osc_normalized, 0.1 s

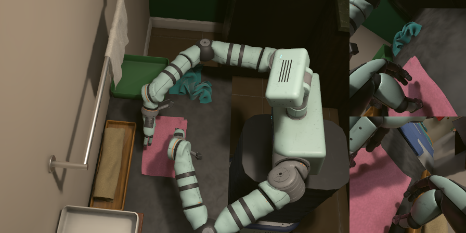R 585 37 53, 11 5 -99, 3 100 5, 40, tips 12 13 105, 18 66 105, 3 66 105. L 466 47 53, 8 -4 -100, -8 100 -5, 40, tips 12 -13 105, 18 -65 105, 4 -66 105. Base. Camera 442 672 1471, 3 -46 -89, -100 -10 2

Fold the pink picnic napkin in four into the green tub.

[-0.002, 0.012, -0.016, -0.011, 0.009, 0.016, 0.01, 0.000, 0.000, 0.000, 0.000, 0.000, 0.000, 0.000, 0.000, 0.000, -0.010, -0.012, -0.012, 0.013, 0.014, -0.024, 0.01, 0.000, 0.000, 0.000, 0.000, 0.000, 0.000, 0.000, 0.000, 0.000, 0.000, 0.000, 0.000]
